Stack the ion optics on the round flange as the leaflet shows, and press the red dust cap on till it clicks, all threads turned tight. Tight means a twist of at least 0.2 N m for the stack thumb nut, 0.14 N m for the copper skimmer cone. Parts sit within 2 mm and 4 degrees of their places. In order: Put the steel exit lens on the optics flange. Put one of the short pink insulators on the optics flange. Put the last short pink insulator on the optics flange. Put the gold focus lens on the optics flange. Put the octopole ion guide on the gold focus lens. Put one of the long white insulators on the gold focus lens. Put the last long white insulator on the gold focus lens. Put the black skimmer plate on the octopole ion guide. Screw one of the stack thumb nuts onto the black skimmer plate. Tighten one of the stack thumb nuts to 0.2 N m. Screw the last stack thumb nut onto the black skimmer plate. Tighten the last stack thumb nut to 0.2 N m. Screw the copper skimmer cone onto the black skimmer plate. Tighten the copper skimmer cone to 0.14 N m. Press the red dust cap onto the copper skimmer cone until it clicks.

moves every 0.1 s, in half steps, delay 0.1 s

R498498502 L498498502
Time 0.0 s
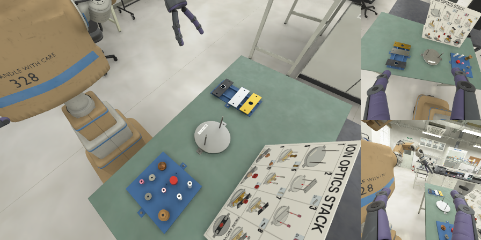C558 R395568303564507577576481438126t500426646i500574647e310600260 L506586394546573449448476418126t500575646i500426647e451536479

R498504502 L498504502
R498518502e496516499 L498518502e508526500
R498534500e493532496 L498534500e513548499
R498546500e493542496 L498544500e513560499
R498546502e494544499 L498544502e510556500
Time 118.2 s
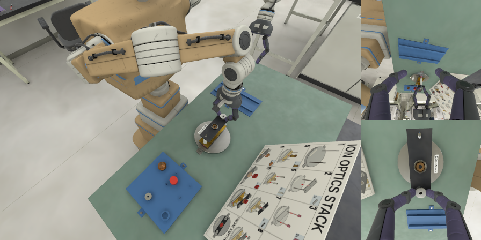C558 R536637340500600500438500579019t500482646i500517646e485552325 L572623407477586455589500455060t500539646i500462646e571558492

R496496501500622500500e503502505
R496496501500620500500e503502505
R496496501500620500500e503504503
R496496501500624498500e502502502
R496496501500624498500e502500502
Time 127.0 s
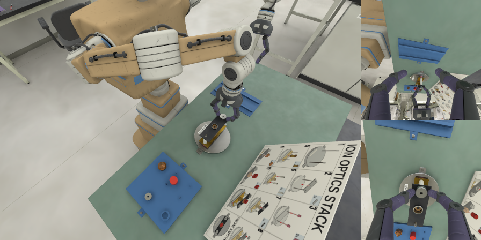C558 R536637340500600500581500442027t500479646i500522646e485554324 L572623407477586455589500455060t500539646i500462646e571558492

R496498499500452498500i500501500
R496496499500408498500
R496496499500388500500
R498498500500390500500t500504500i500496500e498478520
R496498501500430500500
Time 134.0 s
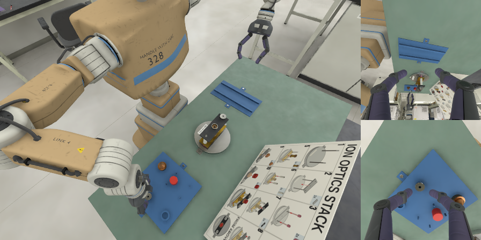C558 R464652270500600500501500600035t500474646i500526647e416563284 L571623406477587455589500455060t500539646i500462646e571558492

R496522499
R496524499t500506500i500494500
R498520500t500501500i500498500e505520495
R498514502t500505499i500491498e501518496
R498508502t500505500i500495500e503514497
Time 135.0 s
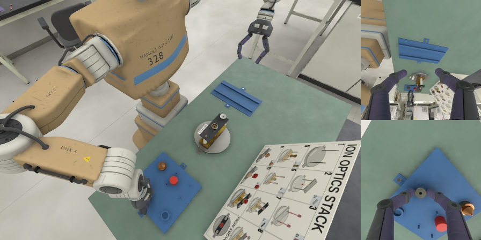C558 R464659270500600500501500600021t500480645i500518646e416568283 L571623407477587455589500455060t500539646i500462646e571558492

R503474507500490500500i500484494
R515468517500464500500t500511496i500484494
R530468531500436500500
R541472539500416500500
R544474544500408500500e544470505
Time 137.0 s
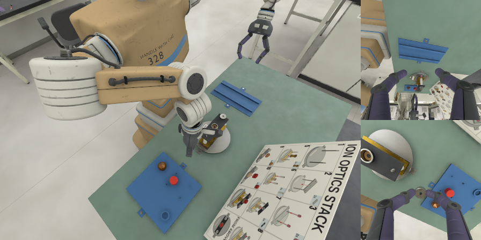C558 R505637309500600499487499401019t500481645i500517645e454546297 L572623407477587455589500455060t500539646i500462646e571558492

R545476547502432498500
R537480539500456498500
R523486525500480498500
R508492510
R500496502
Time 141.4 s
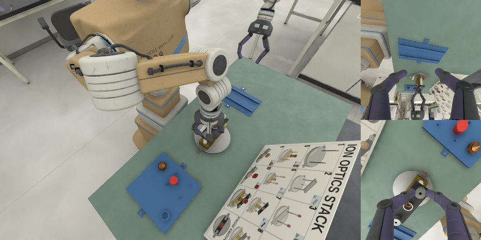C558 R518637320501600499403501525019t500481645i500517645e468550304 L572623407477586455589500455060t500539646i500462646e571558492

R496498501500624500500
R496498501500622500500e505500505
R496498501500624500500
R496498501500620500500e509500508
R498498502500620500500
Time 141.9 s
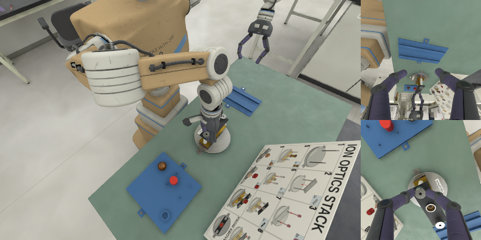C558 R518637320499600499482501598019t500481645i500517645e469550305 L572623407477586455589500455060t500539646i500462646e571558492

R498498502500622500500e505498505
R498498502500622498500
R498498502500620500500e502500502
R498498500500622500500e503502503
R498498500500622500500e502502500
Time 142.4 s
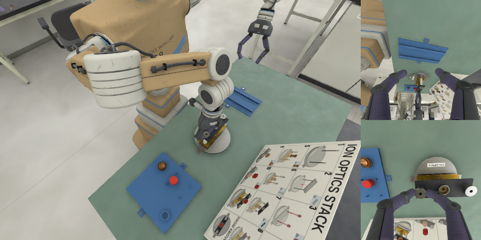C558 R518637320499600500580501560019t500481645i500517645e469549306 L572623407477586455589500455060t500539646i500462646e571558492

R498498500500622498500t500509497i500488496e499504496
R496498499500622498500t500503499i500496499
R496498499500608498500t500499500i500501500
R498498500500524500500t500497500i500502500
R498500502500432500500e506490511
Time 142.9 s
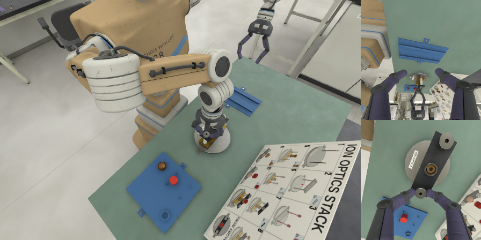C558 R518637320500600501591501457021t500480645i500518646e469552304 L572623407477586455589500455060t500539646i500462646e571558492

R496500501500386500500
R494498499500378500500
R496498499500380500500t500501500e504480517
R496498499500380500500
R496498499500378500500
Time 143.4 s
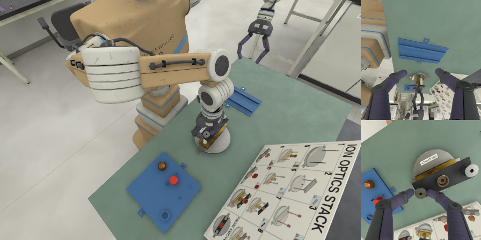C558 R518637320499600500590501543025t500478645i500520646e469547307 L572623407477586455589500455060t500539646i500462646e571558492

R496500501500378500500e504480519
R496498501500380500500
R496496499500378500500e502494509
R498498500500380500500e502506498
R498500500498378500500
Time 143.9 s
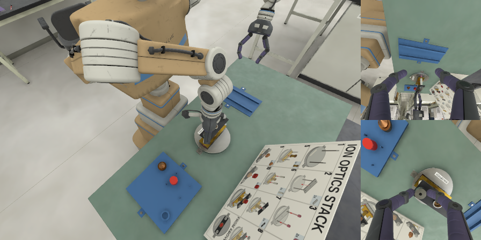C558 R518637320499600499500501600025t500479645i500520646e469542310 L572623407477586455589500455060t500539646i500462646e571558492

R498498500498380500500t500499500i500501500e502502500
R496496501500378500500
R496498499500376502500i500501500e501508494
R496498499500376502500i500501500
R496498499500378502500t500499501i500502501e502504498
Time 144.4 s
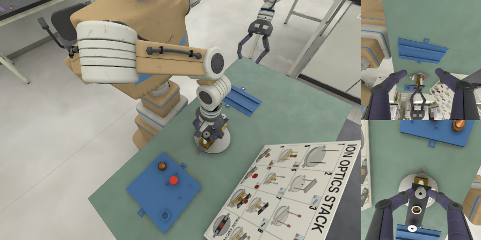C558 R518637320501600498410501544026t500478645i500521646e468543310 L572623407477586455589500455060t500539646i500462646e571558492

R496498501500380500500
R496498501500378500500t500499501e499504496
R498496500500380500500t500499500i500501500
R498498498500380500500e502504498
R498498500500378502500e503508497
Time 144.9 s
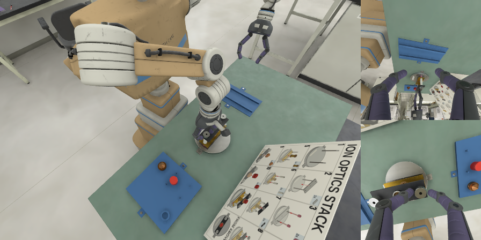C558 R518637320501600499422501438029t500476646i500523647e467542309 L572623407477586455589500455060t500539646i500462646e571558492

R496498499500378502500
R496498501500378500500t500505500i500495500
R496498499500376500500
R498496500498394500500t500505500i500495500
R498496500500480500500t500505500i500499500
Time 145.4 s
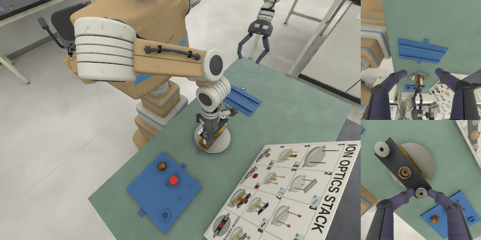C558 R518637320501600500523500403024t500480646i500520647e467541311 L572623407477586455589500455060t500539646i500462646e571558492

R498498500500570500500t500504499i500493498
R498498500500612500500t500508496i500485494
R496498499500620500500t500512494i500479491
R496498499500622500500t500512495i500481492
R496498501500622500500t500513496
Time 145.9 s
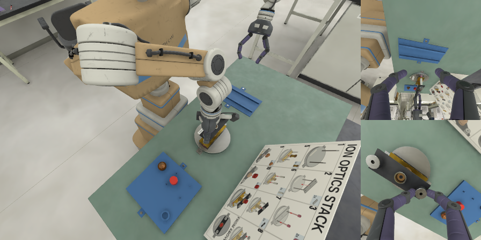C558 R518637320500600500475500403019t500481645i500518646e468543309 L572623407477586455589500455060t500539646i500462646e571558492

R498496502500624500500i500482493
R498496502500624500500t500513495
R496498501500620500500
R496498499498622500500e507516495
R496496499498622500500e507502504
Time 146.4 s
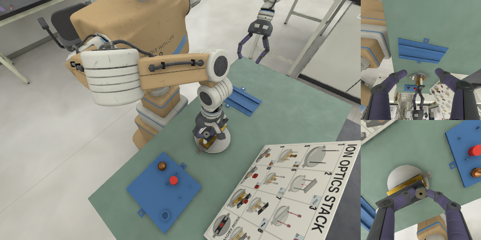C558 R518638320500600500402500481019t500482646i500518646e468549305 L572623407477586455589500455060t500539646i500462646e571558492

R496498501500622500500
R496498501500622500500e505500505
R496496499500624500500
R496496499500622500500e503498505
R496498499500624500500
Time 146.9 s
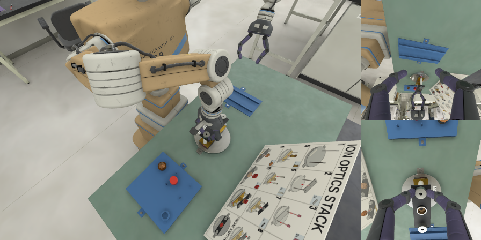C558 R518637320499600499440500580019t500482646i500517646e469550305 L572623407477586455589500455060t500539646i500462646e571558492

R496496501500620500500e503500503
R496496501500622500500
R496496501500622500500e502498502
R496496499500622500500
R496496501500622500500e502498502
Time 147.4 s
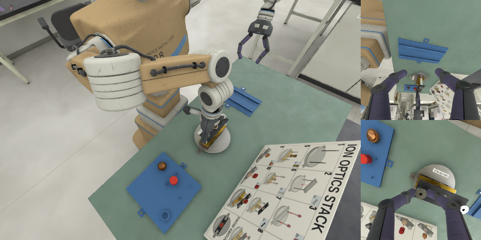C558 R518638320499600501546500589019t500482646i500517646e469550305 L572623407477586455589500455060t500539646i500462646e571558492

R496496501500622500500
R496496501498620500500e501496504
R496496501498622500500
R496496501498624500500e503510497
R496496501500612498500t500509497i500486495e501508496
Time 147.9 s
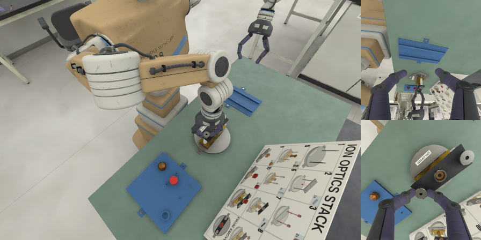C558 R518638320499600500600501496019t500482646i500518646e469550305 L572623407477586455589500455060t500539646i500462646e571558492

R496496501500572498500t500503499i500495499
Rt500499500i500501500
R496496499500504500500t500497500i500503500
Rt500496500i500503499
R498498500
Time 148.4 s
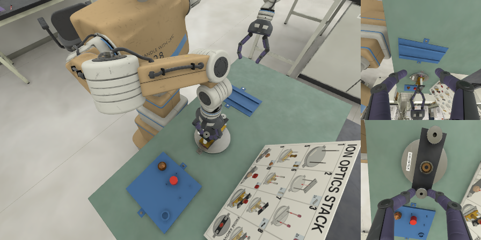C558 R518637320500600500584500446024t500480646i500521647e468551304 L572623407477586455589500455060t500539646i500462646e571558492

R498498500500500500500
Rt500499500i500501500
Rt500499500
Rt500499500
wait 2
R496498501500450500500
R496498501500400500500e502484511
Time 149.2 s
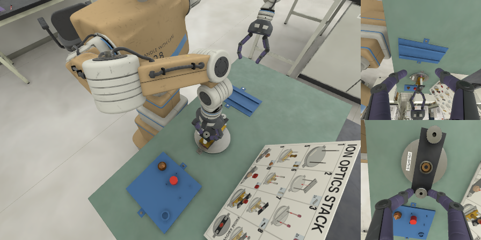C558 R518637320500600500584500446029t500476646i500522646e469551304 L572623407477586455589500455060t500539646i500462646e571558492

R498498500500382500500
R498498500500378500500
R498498500500378500500e503482515
R496498501500380500500
R496496501500380500500
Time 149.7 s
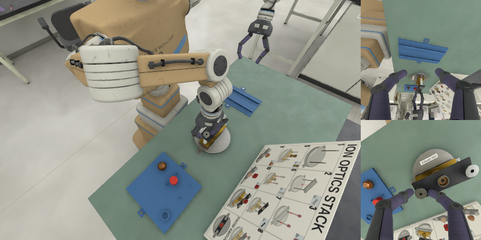C558 R518638320500600500590500544029t500476646i500522646e468547307 L572623407477586455589500455060t500539646i500462646e571558492

R498498500500378500500e502482517
R498498500500378500500e504490511
R496498499500378500500
R496498499500378500500e503502503
R498496500500378500500
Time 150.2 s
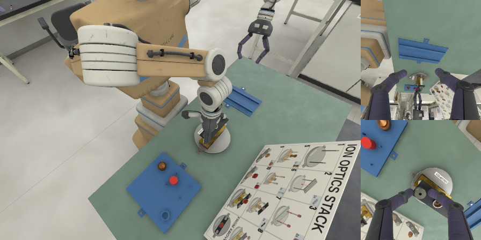C558 R518638320500600500500500600029t500476646i500523646e468543309 L572623407477586455589500455060t500539646i500462646e571558492

R498498500500380500500e504504501
R496498501500380500500e505508497
R496498501500380500500
R498498500500376500500e502504498
R496498499498380500500
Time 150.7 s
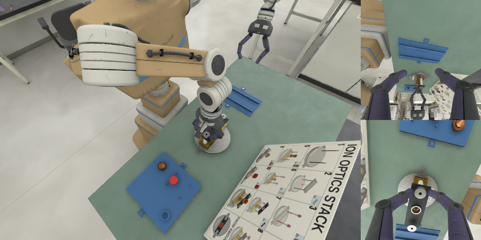C558 R518637320500600500410500543029t500476646i500523646e468543310 L572623407477586455589500455060t500539646i500462646e571558492

R496498499500380500500e502504498
R498496500500380500500
R496498499500378500500e502506498
R496498499500378500500e502506498
R496498499500378500500e504506499
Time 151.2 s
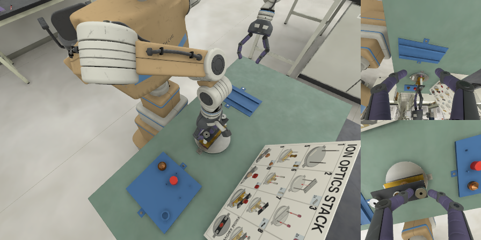C558 R518637320500600500421500438029t500476646i500523646e468543309 L572623407477586455589500455060t500539646i500462646e571558492

R498496500500376500500
R498498502500378500500t500504500i500496500e503502503
R496498501500378500500
R496498499500394500500t500504500
R498498500500478500500t500504500i500501500
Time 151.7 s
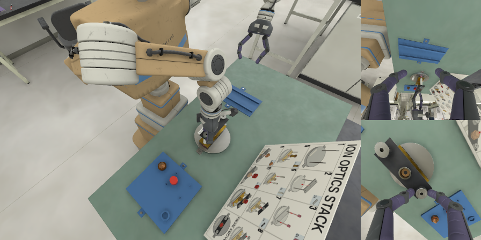C558 R518637320500600500522500402025t500479646i500521646e468542310 L572623407477586455589500455060t500539646i500462646e571558492

R498498502500568500500t500501500i500499500
R496498499500612500500t500504498i500491497
R496498499500622500500t500509496i500483494
R496498499500624500500t500512495i500480492
R498498500500624500500i500483494
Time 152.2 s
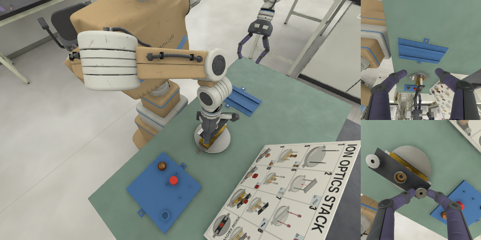C558 R518637320500600500475500403020t500482645i500518646e468545308 L572623407477586455589500455060t500539646i500462646e571558492

R498496500500622500500i500483494
R496496501498624500500e506516493
R496498501498622500500
R496498499500620500500e504504501
R496498499500620500500
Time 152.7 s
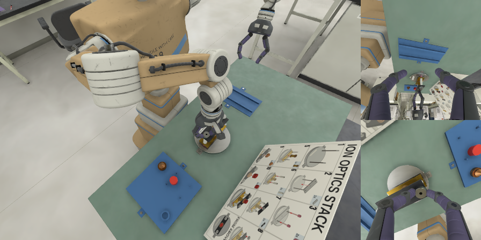C558 R518637320500600500402500482019t500482645i500518646e469550305 L572623407477586455589500455060t500539646i500462646e571558492

R496496501500622500500e503500503
R496496499500624500500
R496496499500622500500e503498505
R496498501500622500500
R496496501498620500500e503498505
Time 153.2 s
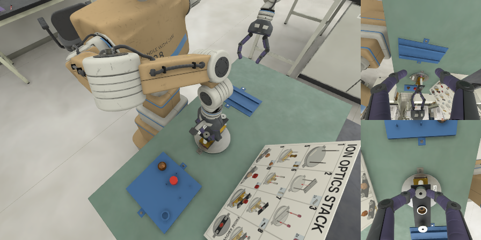C558 R518638320500600500441500580019t500482645i500518646e469550305 L572623407477586455589500455060t500539646i500462646e571558492

R496496501500624500500e503498503
R496496501500622500500e502496502
R496498501500624500500
R496498501500620500500e502504500
R496496501500620498500e502500502
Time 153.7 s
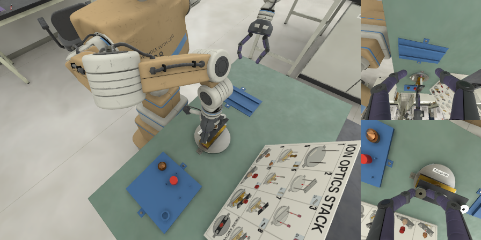C558 R518638320500600500547500588019t500481645i500517646e469550305 L572623407477586455589500455060t500539646i500462646e571558492

R496496501500620498500e502498502
R496496501500624500500e502502500
R496496501500622500500t500509497i500487495e504506501
R496498501500622500500t500503499i500495498e502502500
R496496501500606498500t500499500i500501500
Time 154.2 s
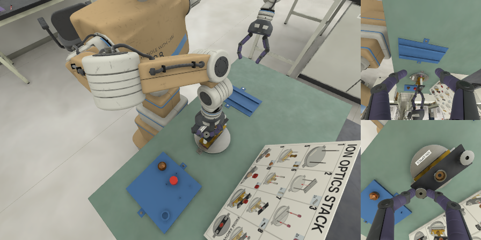C558 R518638320500600500600500498019t500482645i500518646e469550305 L572623407477586455589500455060t500539646i500462646e571558492

R496496501500520500500t500496500i500502500
R498498502500434500500i500502500
R498498500500388500500e501484513
R496498499500378500500
R498496500500376500500i500501500
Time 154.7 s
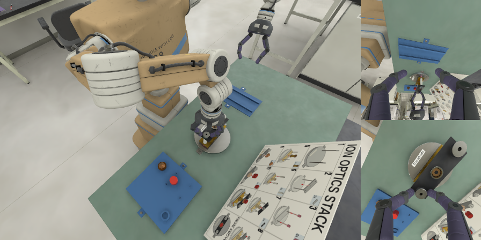C558 R518638320500600500600500499027t500478645i500521646e468549305 L572623407477586455589500455060t500539646i500462646e571558492

R498498500500376500500t500499500i500502500
R496498499500378500500
R496498499500380500500
R498496500500380500500
R498498502500378500500
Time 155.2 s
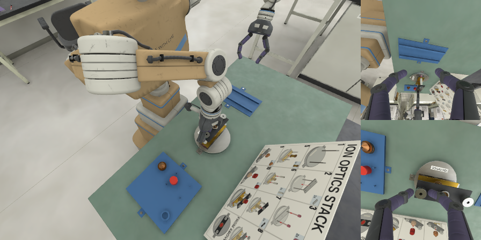C558 R518637320500600500544500590029t500477645i500523646e468545308 L572623407477586455589500455060t500539646i500462646e571558492

R496498501500378500500t500499501e505496507
R496498499500378500500e504502501
R498498500500376500500
R498498500500380500500e503502503
R496496499500378500500
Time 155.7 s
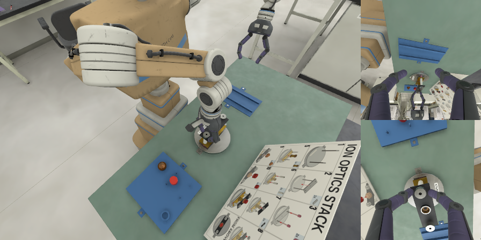C558 R518638320500600500438500579031t500476646i500523646e468543309 L572623407477586455589500455060t500539646i500462646e571558492

R496498499500380500500e502506498
R496498499500378500500
R496498499500380500500e504506499
R498496500500380500500
R498498500500378500500e504504499
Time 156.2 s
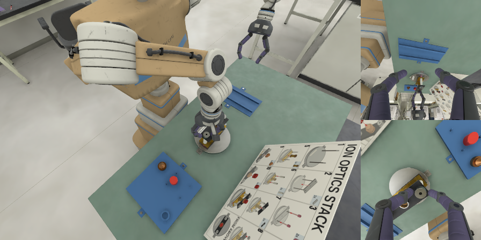C558 R518637320500600500402500479031t500476646i500523646e468543309 L572623407477586455589500455060t500539646i500462646e571558492

R496498501500380500500e503506497
R496498499500378500500
R498498500500378500500e502504500
R498498500500378500500
R496498499500378500500
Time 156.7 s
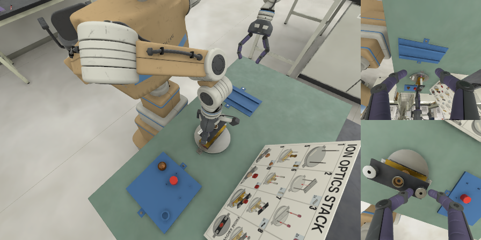C558 R518637320500600500477500403031t500476646i500523646e468543310 L572623407477586455589500455060t500539646i500462646e571558492

R496496499500386500500t500506500i500495500
R496498501500430500500
R496498501500472500500t500506500i500495500
R498498500t500502499i500499499
Rt500506498i500491497
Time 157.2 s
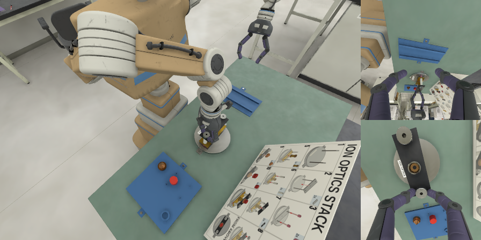C558 R518637320500600500552500414023t500481647i500520647e468540312 L572623407477586455589500455060t500539646i500462646e571558492

Rt500510495i500484494
Rt500513495i500481493
hold
Rt500513495
Ri500482493
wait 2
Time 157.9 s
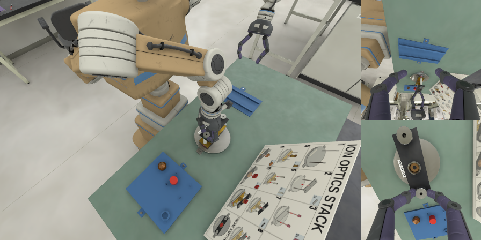C558 R518637320500600500552500414019t500482646i500518646e468540312 L572623407477586455589500455060t500539646i500462646e571558492

hold
hold
R498496500
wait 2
R498496502500550498500
R498496502500600498500
R498496500500620500500
R498496500500622500500
R498496502500624500500
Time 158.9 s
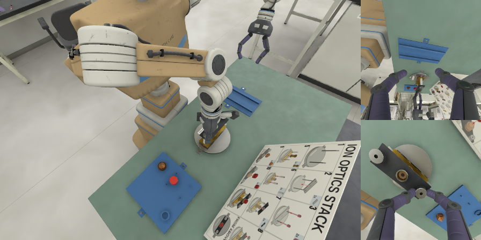C558 R518637320500600500485500401019t500482646i500518646e468543309 L572623407477586455589500455060t500539646i500462646e571558492

R496496501500622498500
R496496501500620500500
R496496501500622500500
R496496501500624500500
R496496501500622500500e504504501
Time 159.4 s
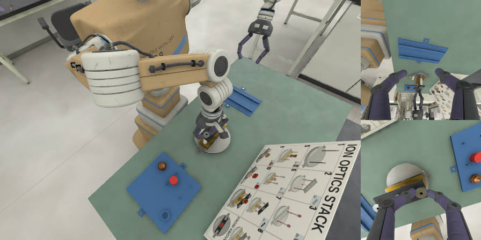C558 R518637320500600500404500471019t500482646i500518646e468549305 L572623407477586455589500455060t500539646i500462646e571558492

R496496501500620500500
R496496501500620500500e503500503
R496496501500622500500e503500503
R496496501500620500500e505498505
R496496501500620500500e505502503
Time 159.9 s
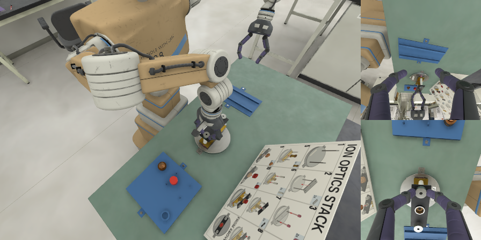C558 R518637320500600500432500573019t500482646i500518646e469550305 L572623407477586455589500455060t500539646i500462646e571558492

R498496502500620500500e503500503
R498496502500620500500e503502503
R498496502500620500500e503500503
R498496502500622500500e502502500
R498496502500622498500e502498502
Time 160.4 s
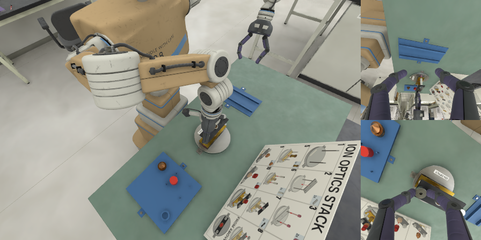C558 R518637320500600500536500593019t500482646i500518646e469550305 L571623407477586455589500455060t500539646i500462646e571558492

R498496502500622498500
R498496502500620500500e503502503
R498496502500622500500e503498505
R498494502500622500500t500510496i500487495e504502501
R498496502500624498500t500503499i500495499e502502500
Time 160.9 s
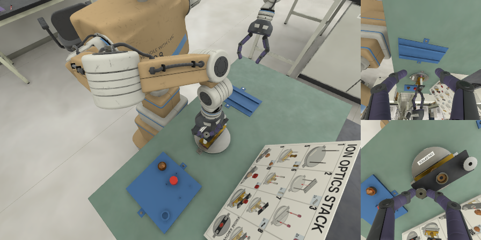C558 R518638320500600500600500508019t500482646i500518646e469550305 L572623407477586455589500455060t500539646i500462646e571558492

R498496502500604500500t500499500i500501500
R498496502500522500500t500497500i500503500
R498496502500432500500t500497500i500504500
R496496499500388500500
R496498499500378500500t500498500i500502500
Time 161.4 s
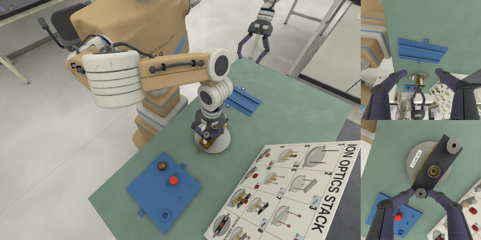C558 R518637320500600500599500489027t500478646i500522646e469550305 L572623407477586455589500455060t500539646i500462646e571558492

R496498499500378500500
R496498499500380500500e501482513
R496498499500378500500t500499500
R498498500500378500500
R498498500500376500500i500501500
